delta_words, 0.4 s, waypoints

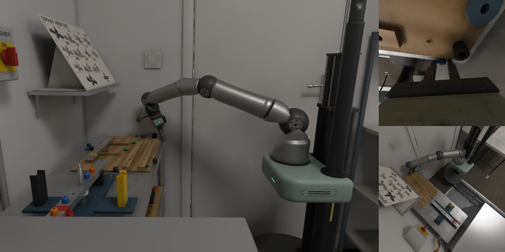R -132 388 1390, 33 94 10, -30 0 96, 27. Base. Camera 403, 0 23 97, 100 -1 0

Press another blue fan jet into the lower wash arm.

R up 11 near 1 ccw 1 close 27 B500499500
